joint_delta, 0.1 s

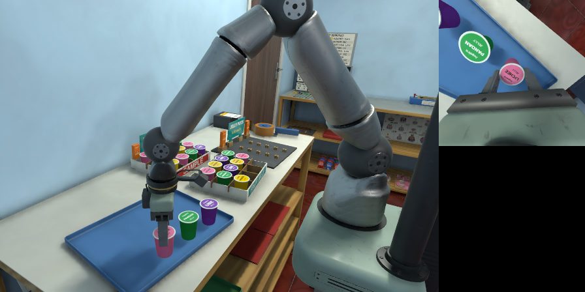R joints -36 32 1 112 -1 35 2, 418 286 826, 0 0 -100, -59 81 0, 53. Torso joints 469. Base. Camera 49 720 1262, 44 -83 -35, -87 -48 4

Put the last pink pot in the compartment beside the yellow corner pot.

R500485501498500517500487 B500500500
